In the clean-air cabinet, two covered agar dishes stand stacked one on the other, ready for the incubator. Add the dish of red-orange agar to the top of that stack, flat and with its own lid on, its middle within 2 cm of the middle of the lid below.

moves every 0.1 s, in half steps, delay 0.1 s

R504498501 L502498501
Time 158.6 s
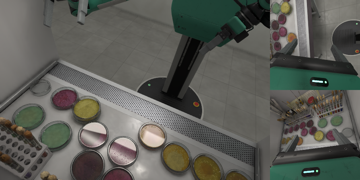C550 R463569364498562421411534529110e448603468 L575586374450586497557536574110e667575319

R512504502
R529512502
R553524503
R574536503
R589546502501498502500
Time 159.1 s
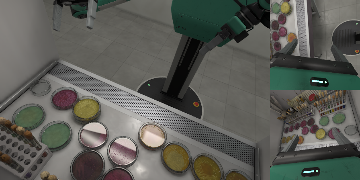C550 R470573365498562421411534529110e449605468 L575586374450586497557535574110e667575319

R596550501503496503500
R600552501507492506500
R599554496508488509500
R598554487509486511500
R596552479511486512500
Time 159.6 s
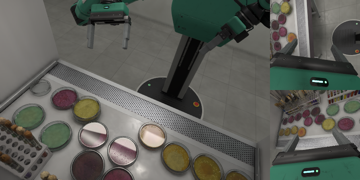C550 R495587364500565424407528524110e453612463 L575586374450586497557535574110e666575319

R593550467511486512500
R590550458511484512500
R583548447511484512500
R575544437511486512500
R567542428511486512500
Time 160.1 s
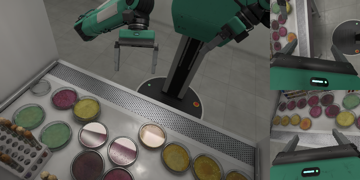C550 R518601353502573431402515514110e461618441 L575586374450586497557535574110e666575319

R561542422511486512500
R553548422511486512500
R546552424510486509500
R535554431508486509500
R522552442508488509500
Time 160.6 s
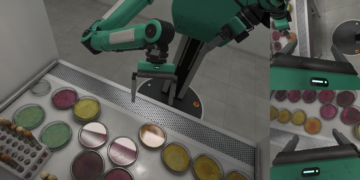C550 R533614332502579439400504502110e473619420 L575586374450586497557535574110e666575319

R511542457505492506500
R504530474501496502500
R502516488
R499504496
hold
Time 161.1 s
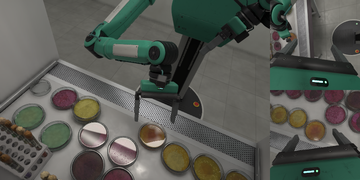C550 R536623324502581442400500497110e477620415 L575586374450586497557535574110e666575319

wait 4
R499496504
hold
hold
R502500501
R503508489
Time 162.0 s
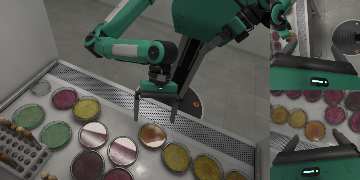C550 R535623324502581442400500497110e477620416 L575586374450586497557535574110e666575319

R505518476
R505534470e521516494 L501500502
R506548473
R505552485
R501544496500500500500
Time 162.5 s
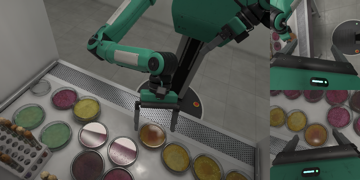C550 R537630318502582442400500497110e481623415 L576586374450586497557535574110e667575319

R499532502
R499520502
R501508502
R501502502
hold
